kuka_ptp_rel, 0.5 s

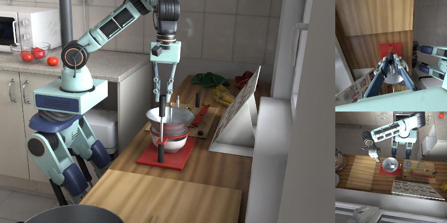R joints -20 50 -83 88 48 86 16, 474 -242 264, -2 0 -100, -98 -18 2, 21. Torso joints 345. Base. Camera 794 -1444 663, -23 91 -34, 97 26 3

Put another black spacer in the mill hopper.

PTP_REL {A1 0.16, A2 3.80, A3 3.56, A4 5.48, A5 4.11, A6 -6.58, A7 -2.62}
GRIP(11.3)
SET_torso({t1 -1.0})
